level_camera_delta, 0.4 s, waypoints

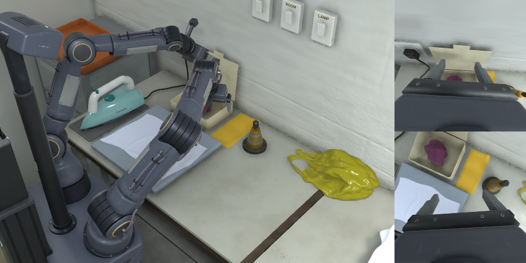R 24 1062 1424, 10 90 41, 97 0 -24, 107. L 6 1004 1661, 53 65 55, 72 1 -70, 71. Base. Camera 2008, -2 64 77, 100 3 0

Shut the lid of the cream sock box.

R514488459500490500500 L532517529500500499500 B500500500
